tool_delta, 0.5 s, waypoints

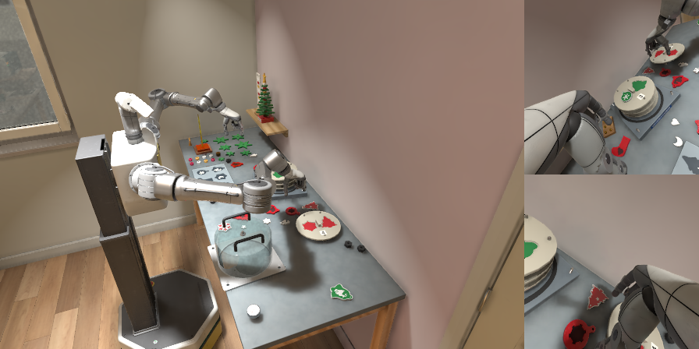R 129 913 1329, 0 100 1, 95 0 31, 54, tips 11 3 134, 16 99 135, 7 47 80, -11 44 71. L -181 762 1688, 0 100 0, -100 0 9, 43, tips 12 -10 134, 16 -91 135, 7 -47 80, -11 -44 71. Base. Camera 1845, -2 52 85, 100 3 0

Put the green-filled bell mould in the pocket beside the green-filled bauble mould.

R354494519500500511499t500500500i500499500m500500500r500500499 L500500501500500500501t499501500i500501500m500500500r500500500 B501500500
